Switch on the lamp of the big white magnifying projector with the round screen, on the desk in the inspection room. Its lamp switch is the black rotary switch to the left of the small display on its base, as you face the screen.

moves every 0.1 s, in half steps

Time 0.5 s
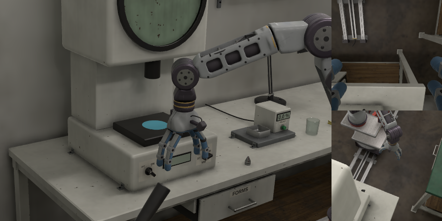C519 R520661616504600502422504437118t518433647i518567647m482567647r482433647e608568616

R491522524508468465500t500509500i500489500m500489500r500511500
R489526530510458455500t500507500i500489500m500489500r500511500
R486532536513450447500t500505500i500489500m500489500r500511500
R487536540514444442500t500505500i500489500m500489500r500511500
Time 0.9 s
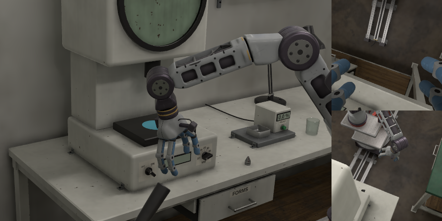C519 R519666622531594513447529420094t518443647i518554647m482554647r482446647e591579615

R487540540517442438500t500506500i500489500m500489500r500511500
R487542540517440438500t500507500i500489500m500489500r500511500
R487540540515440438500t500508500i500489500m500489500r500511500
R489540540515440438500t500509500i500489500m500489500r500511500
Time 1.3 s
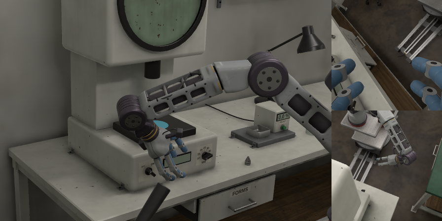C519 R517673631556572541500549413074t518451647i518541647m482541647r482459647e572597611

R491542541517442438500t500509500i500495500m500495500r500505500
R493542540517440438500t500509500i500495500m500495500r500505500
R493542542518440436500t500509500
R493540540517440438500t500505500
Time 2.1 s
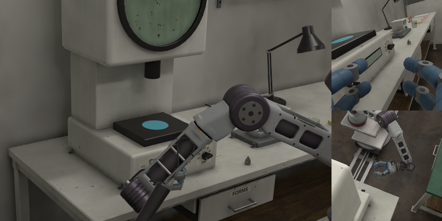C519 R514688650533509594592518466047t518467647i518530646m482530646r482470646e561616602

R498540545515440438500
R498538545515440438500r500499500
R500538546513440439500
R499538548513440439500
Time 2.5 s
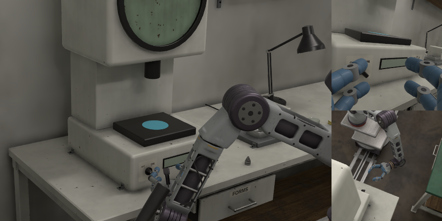C519 R512696659492493599597476507050t518467647i518533647m482533647r482467646e561616603

R499534548512444441500
R498532543514448444500
R499526535512454451500
R498522529509462461500
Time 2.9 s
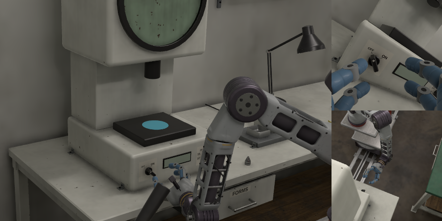C519 R511702667454495589572440534050t518467647i518533647m482533647r482467646e561613613

R498514520506472472500
R500510515503482482500
R500506508503490490500
hold
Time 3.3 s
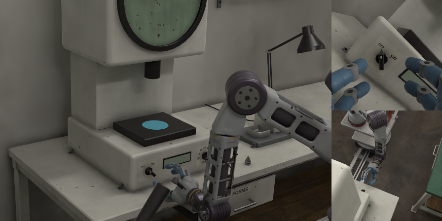C519 R510705670441500581557429542050t518467647i518533647m482533647r482467646e563611619

hold
hold
R498500501t500501500i500499500m500499500
R494502507t500505500i500496500m500496500r500503501
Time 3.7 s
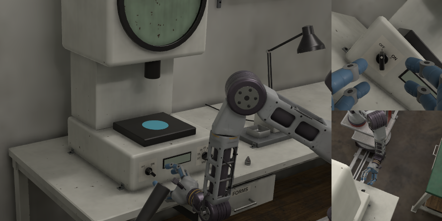C519 R510705670441500581557429542050t518467647i518533647m482533647r482467646e562611619

R488504513t500506500i500495500m500495500r500504501
R478508525t500506500i500494500m500494500r500505501
R469510535499500502500t500506500i500494500m500494500r500505500
R466510540t500506500i500494500m500494500r500506500
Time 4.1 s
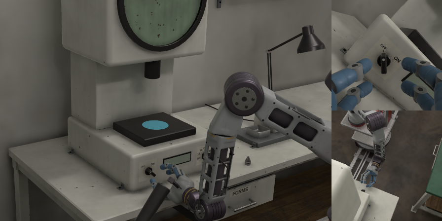C519 R506706675441500581557429542037t518474647i518527647m482527647r482472647e561613623

R468508539t500506500i500494500m500494500r500506500
R473506536t500506500i500494500m500494500r500506500
R477504529t500506500i500494500m500494500r500506500
R484500520t500506500i500494500m500494500r500506500
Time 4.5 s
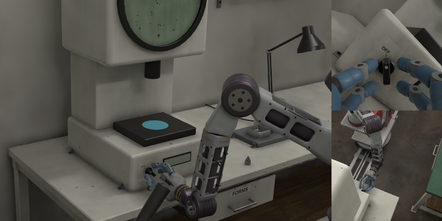C519 R500708682441500581558430542023t518481647i518520647m482520647r482478647e561616629

R490500514t500506500i500494500m500494500r500506500
R495500509t500506500i500494500m500494500r500506500
R497500503t500506500i500494500m500494500r500506500
Rt500506500i500494500m500494500r500506500
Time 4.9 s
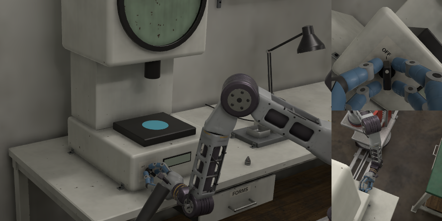C519 R499708684441500581557430542010t518488647i518514647m482514647r482485647e561616630

Rt500501500i500494500m500494500r500506500
Rt500500499i500499499m500499499r500506499
Rt500507497i500493497m500493497r500507497
Rt500516493i500481491m500481491r500518491
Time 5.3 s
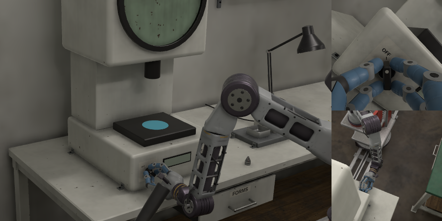C519 R499708684441500581557430542008t518489647i518512647m482512647r482489648e561616630

Rt500523489i500471484m500470484r500528484
Ri500471484
Rt500522489i500470483m500470483r500529484
R502500499498500501500t500523487i500468481m500468481r500531481
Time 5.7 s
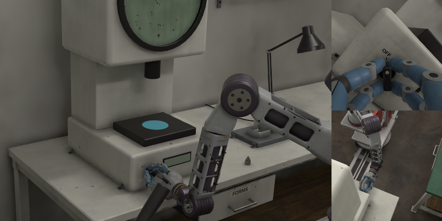C519 R498708684441500581557430542003t519491647i518511647m482511647r482490646e561616630

R502500499491500510500
R502500499483500522500t499523487
R502502499467500545500
R502502499453500566500
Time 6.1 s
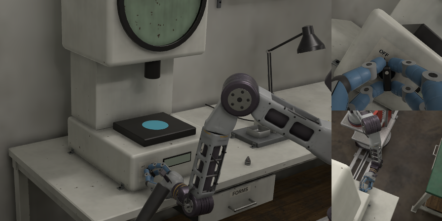C519 R498707684441500581567445549002t520492646i518510646m482511647r482490646e561616630

R502502499440500581500
R501502498436500588500
R501502498433500589500
R501502498436498588500
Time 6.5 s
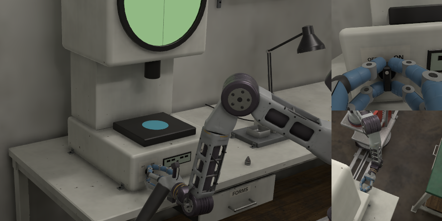C519 R498707684441500581580514558002t520492646i518510646m482511647r482490646e561616630

R501502498442498579500
R501502498452500568500
R501502498466500549500
R499502498477500531500
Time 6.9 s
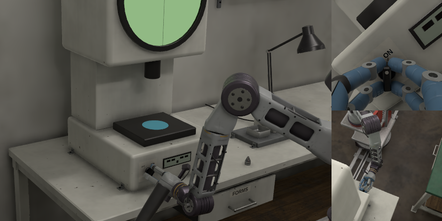C519 R499707685441500581561566544002t520492646i518510646m482511647r482490646e561616630

R499502498487500515500
hold
R499502496499500502500
hold
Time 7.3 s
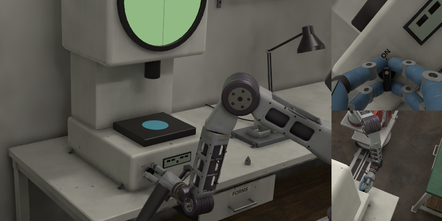C519 R499707685441501581556572541002t520492646i518510646m482511647r482490646e561615630

Rt498517492i501476487m501475487r501524487
Rt499506498i500491497m500491497r500509497
R502502494t500499500i500501500m500500501r500500501
R505502491m500501500r500499500
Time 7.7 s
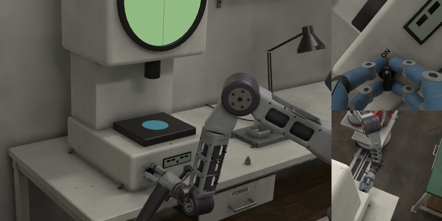C519 R499707684441500581556572541005t520490647i518511647m482512647r482489647e561615630

R508502486t500500499i500500499
R518500472t500500499i500500499m500500499r500500499
R530496459t500498499i500502499m500502499r500498499
R541486443t499493500i500506500m500506500r500493500
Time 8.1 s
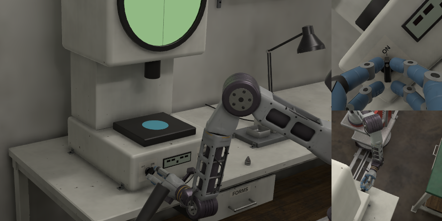C519 R501707680441500581556572541006t520490647i518512647m482513647r482489647e561614626

R546478438t499490500i500509500m500509500r500490500
R544472440t499489500i500511500m500511500r500488500
R537472448t499489500i500512500m500511500r500488500
R527478462t500489500i500512500m500512500r500488500
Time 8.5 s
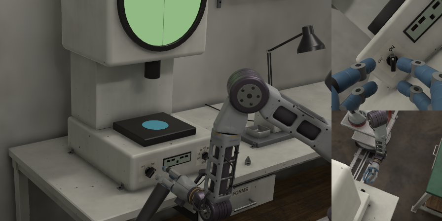C519 R511702667441500580556572541030t519477647i518523646m482524647r482477646e564608617

R519484476t500490500i500510500m500510500r500490500
Rm500506500r500494500
hold
hold
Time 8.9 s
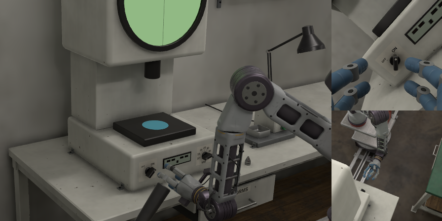C519 R513700664441500581556572541050t519467647i518533647m482533647r482468646e565606614

R500500500
hold
hold
hold
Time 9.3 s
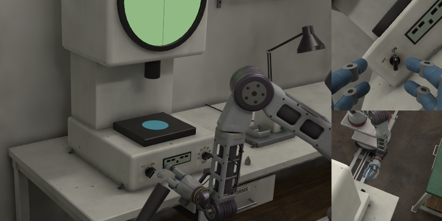C519 R513700664441500581556572541050t519467647i518533647m482533647r482467646e565606614

hold
hold
hold
hold
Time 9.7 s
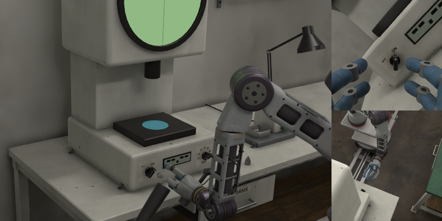C519 R513700664441500581556572541050t519467647i518533647m482533647r482467646e565606614

hold
hold
hold
hold
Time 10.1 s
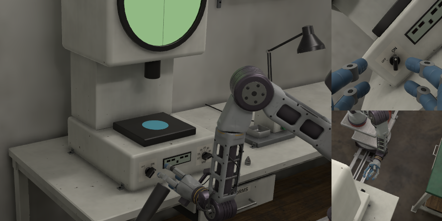C519 R513700664441500581556572541050t519467647i518533647m482533647r482467646e565606614

hold
hold
hold
hold
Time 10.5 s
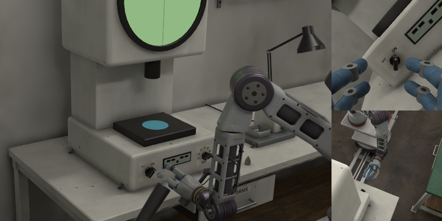C519 R513700664441500581556572541050t519467647i518533647m482533647r482467646e565606614

done
